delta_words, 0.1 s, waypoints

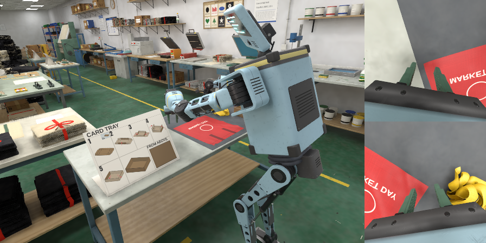R 145 617 1657, -21 98 0, 6 1 100, 46. L -97 616 1443, -2 99 10, 98 0 22, 46. Base. Camera 1474, -2 40 92, 100 5 0

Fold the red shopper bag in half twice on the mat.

R right 1 down 10 near 1 tipnear 1 tipright 3 L right 2 down 10 tipnear 2 cw 7 tipright 1 close 3 B500500500
